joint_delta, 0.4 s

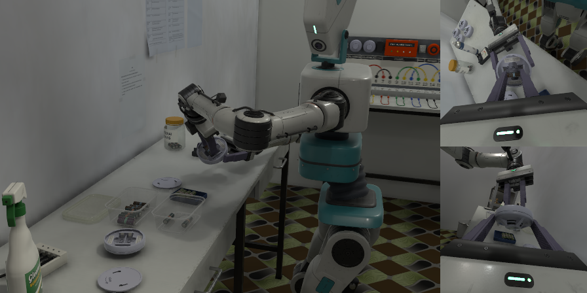R joints 27 33 -64 113 -2 6 -148, 414 106 122, 37 92 14, 91 -39 17, 102. L joints 90 62 -85 110 122 -67 88, 419 131 149, -4 -65 -76, -72 54 -43, 37. Torso joints 368. Base. Camera 0 1657 648, 23 -92 -30, -97 -25 2

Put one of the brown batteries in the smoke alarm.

R499498502500500503499490 L491468469487497517492500 B500500500
